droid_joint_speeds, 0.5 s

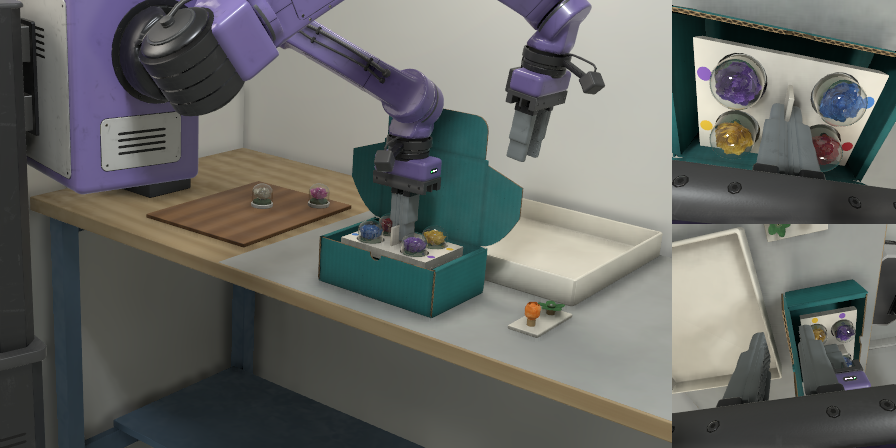R joints 127 6 1 60 27 -82 -85, 631 -261 244, -3 14 -99, -97 -22 0, 30. L joints 98 -21 49 47 -30 -77 91, 523 -127 94, 0 0 -100, -22 97 0, 3. Torso joints 794. Base. Camera -554 -1283 614, 60 74 -31, 78 -62 5

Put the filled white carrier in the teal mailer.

[0.00, 0.00, 0.00, 0.00, 0.00, 0.00, 0.00, 0.68, -0.30, -0.03, 0.08, -0.23, -0.26, 0.00, -0.02, 1.00, 0.000, 0.000, 0.000, 0.000]
